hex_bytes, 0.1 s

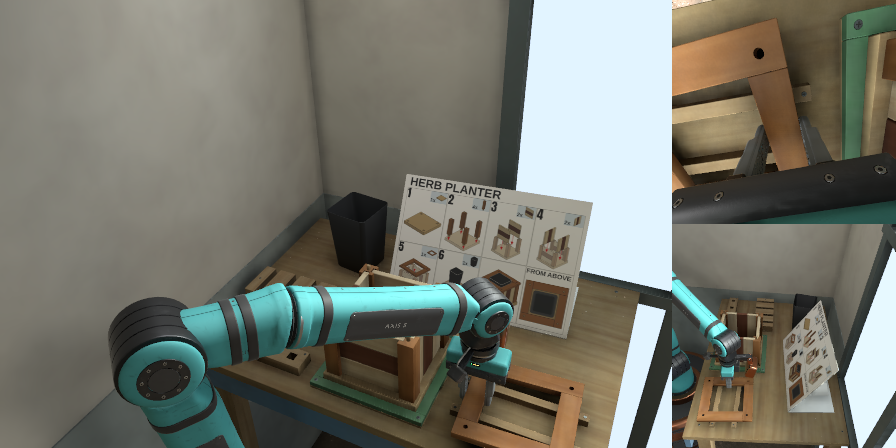R 201 931 805, 0 100 1, -90 0 44, 37. Camera 958, -4 54 84, 100 8 0

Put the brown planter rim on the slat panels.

8007FC7C77FF804809FF0
